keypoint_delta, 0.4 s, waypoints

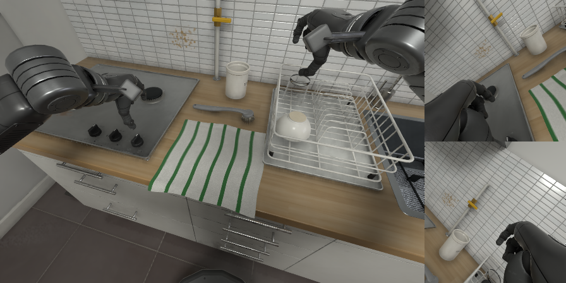R 195 183 427, -7 84 54, -11 -54 83, 42, tips 15 7 119, 15 86 120, 6 43 74, -10 40 66, -21 39 59. L -190 302 383, 3 97 24, -14 24 -96, 52, tips 15 -1 125, 15 -93 125, 6 -43 74, -10 -40 66, -22 -39 60. Base. Head 0 45. Camera 654, 0 74 67, 100 0 0

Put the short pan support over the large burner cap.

R500500500501502495500497503t500500500i500499500m500500500l500501500 L500500500t500500500i500501500m500500500r500500500l500500500 B444379483
